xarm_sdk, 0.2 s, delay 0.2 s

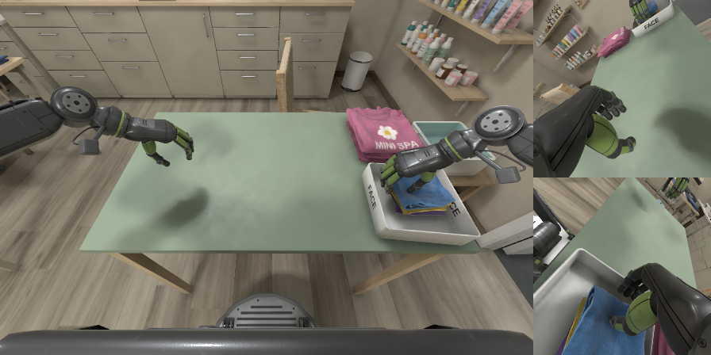R 410 -358 72, -1 -7 -100, 11 99 -7, 39, tips 15 17 124, 21 71 125, 4 71 125, -12 72 121, -28 73 110. L 479 244 117, 5 -13 -99, -36 92 -14, 46, tips 15 -17 124, 21 -77 125, 4 -78 126, -13 -78 122, -28 -80 109. Base. Head 0 52. Camera 97 0 522, 62 0 -79, 0 -100 0
right.set_servo_cartesian([409.6, -358.1, 71.6, -175.8, 0.0, 173.6])
right.set_gripper_position(349)
right.move_thumb(14.7, 16.9, 124.1)
right.move_index(21.1, 71.4, 125.1)
right.move_middle(4.2, 71.2, 125.0)
right.move_ring(-12.4, 71.8, 121.5)
right.move_little(-28.0, 73.0, 109.7)
left.set_servo_cartesian([479.2, 244.3, 116.7, -172.0, -0.1, -158.6])
left.set_gripper_position(407)
left.move_thumb(14.6, -16.6, 124.0)
left.move_index(21.1, -77.5, 125.4)
left.move_middle(4.1, -77.7, 125.5)
left.move_ring(-12.5, -78.1, 121.7)
left.move_little(-27.6, -79.8, 109.5)
base.move(0.0, 0.0, 0.0)
head.move(-0.1, 51.9)

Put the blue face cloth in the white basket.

right.set_servo_cartesian([409.4, -360.2, 71.7, -175.8, 0.0, 173.6])
right.set_gripper_position(320)
right.move_thumb(14.8, 20.5, 124.1)
right.move_index(21.1, 71.8, 125.1)
right.move_middle(4.1, 70.8, 125.1)
right.move_ring(-12.5, 71.9, 121.1)
right.move_little(-28.0, 73.2, 109.7)
left.set_servo_cartesian([479.1, 244.1, 116.8, -171.9, -0.1, -158.6])
left.set_gripper_position(409)
left.move_thumb(14.7, -16.4, 124.0)
left.move_middle(4.2, -77.6, 125.5)
left.move_ring(-12.5, -78.2, 121.8)
left.move_little(-27.4, -79.6, 109.4)
